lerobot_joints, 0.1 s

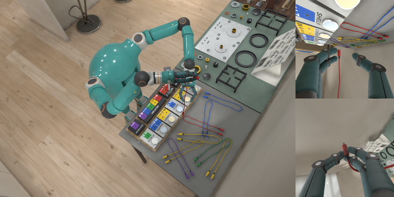R joints 127 50 -45 66 82 -53 -149, 647 -13 622, 75 66 -11, -28 16 -95, 0, tips 0 -9 144, 12 14 146, -12 3 145. L joints 102 78 -89 111 -69 18 73, 557 91 130, 42 -73 -55, 87 50 0, 35, tips 0 27 146, 12 -26 147, -12 -26 147. Torso joints 441. Base. Camera 920 -520 1475, -38 30 -87, 78 61 -13
{"right_j1.pos": 127.2, "right_j2.pos": 49.5, "right_j3.pos": -45.5, "right_j4.pos": 66.4, "right_j5.pos": 82.0, "right_j6.pos": -52.6, "right_j7.pos": -148.8, "right_grip.pos": 0, "right_thumb_x.pos": 0.0, "right_thumb_y.pos": -8.6, "right_thumb_z.pos": 143.9, "right_index_x.pos": 11.5, "right_index_y.pos": 14.0, "right_index_z.pos": 146.5, "right_middle_x.pos": -11.5, "right_middle_y.pos": 3.4, "right_middle_z.pos": 145.1, "left_j1.pos": 102.3, "left_j2.pos": 77.9, "left_j3.pos": -88.8, "left_j4.pos": 111.4, "left_j5.pos": -68.8, "left_j6.pos": 18.3, "left_j7.pos": 72.6, "left_grip.pos": 28, "left_thumb_x.pos": 0.0, "left_thumb_y.pos": 26.9, "left_thumb_z.pos": 145.7, "left_index_x.pos": 11.5, "left_index_y.pos": -25.7, "left_index_z.pos": 146.6, "left_middle_x.pos": -11.5, "left_middle_y.pos": -25.6, "left_middle_z.pos": 146.7, "t1.pos": 441.4, "forward.pos": 0.0, "left.pos": 0.0, "turn_left.pos": 0.0}

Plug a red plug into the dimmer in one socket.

{"right_j1.pos": 127.3, "right_j2.pos": 49.6, "right_j3.pos": -45.4, "right_j4.pos": 66.4, "right_j5.pos": 82.0, "right_j6.pos": -52.7, "right_j7.pos": -148.8, "right_grip.pos": 0, "right_thumb_x.pos": 0.0, "right_thumb_y.pos": -0.7, "right_thumb_z.pos": 140.2, "right_index_x.pos": 11.5, "right_index_y.pos": 4.1, "right_index_z.pos": 142.6, "right_middle_x.pos": -11.5, "right_middle_y.pos": -0.5, "right_middle_z.pos": 143.3, "left_j1.pos": 102.5, "left_j2.pos": 78.0, "left_j3.pos": -89.1, "left_j4.pos": 111.6, "left_j5.pos": -69.1, "left_j6.pos": 18.2, "left_j7.pos": 73.2, "left_grip.pos": 28, "left_thumb_x.pos": 0.0, "left_thumb_y.pos": 26.9, "left_thumb_z.pos": 145.8, "left_index_x.pos": 11.5, "left_index_y.pos": -26.4, "left_index_z.pos": 146.5, "left_middle_x.pos": -11.5, "left_middle_y.pos": -25.7, "left_middle_z.pos": 146.6, "t1.pos": 441.4, "forward.pos": 0.0, "left.pos": -0.1, "turn_left.pos": 0.0}
